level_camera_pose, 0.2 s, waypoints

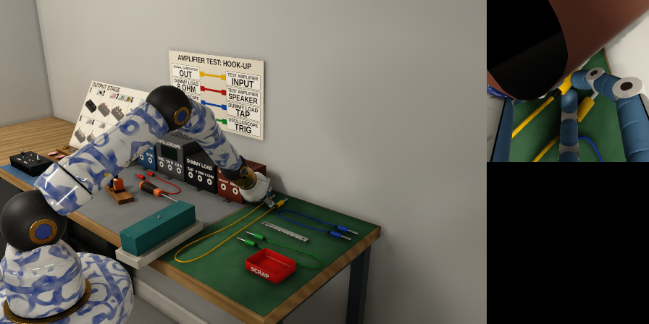R 66 614 1309, 38 67 63, 92 -37 -17, 11, tips 0 -14 145, 11 6 144, -12 9 145. Base. Camera 631, 0 35 94, 100 1 0
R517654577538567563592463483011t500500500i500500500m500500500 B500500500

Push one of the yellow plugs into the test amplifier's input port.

R517653577538567563592463483000t500502499i499499499m504496497
